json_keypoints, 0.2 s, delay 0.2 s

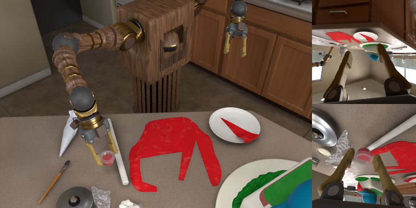R 443 -660 100, 35 1 -94, -5 100 -1, 50. L 443 61 176, 46 -66 -60, 66 70 -27, 64. Camera 1001 -973 845, -54 53 -65, 71 71 -1
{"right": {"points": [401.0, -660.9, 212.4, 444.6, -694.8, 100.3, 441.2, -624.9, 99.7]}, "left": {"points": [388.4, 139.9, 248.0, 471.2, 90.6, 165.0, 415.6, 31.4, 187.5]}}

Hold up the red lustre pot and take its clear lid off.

{"right": {"points": [413.4, -566.4, 248.7, 456.2, -593.0, 135.2, 448.3, -529.3, 135.4]}, "left": {"points": [392.8, 37.3, 220.8, 479.7, -36.7, 164.7, 411.4, -82.7, 183.1]}}
